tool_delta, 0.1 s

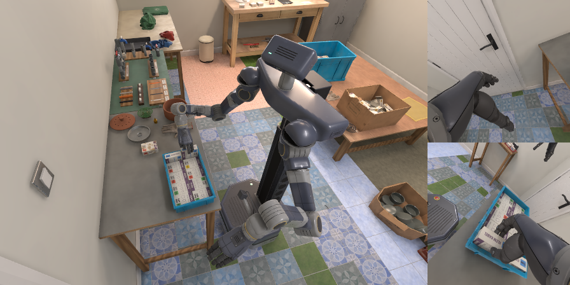R -129 964 825, -1 100 2, 32 2 -95, 28, tips 15 24 124, 24 68 125, 6 67 126, -10 43 56, -22 42 51. L 47 804 247, -15 98 11, 85 7 53, 96, tips 15 12 123, 21 -106 124, 4 -106 125, -13 -107 122, -28 -104 102. Base. Camera 1070, 1 74 67, 100 -1 0

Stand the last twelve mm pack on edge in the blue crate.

R500503512505500500485t501515496i499492498m500491497r500500500l501500501 L500500500500500500500 B500500500
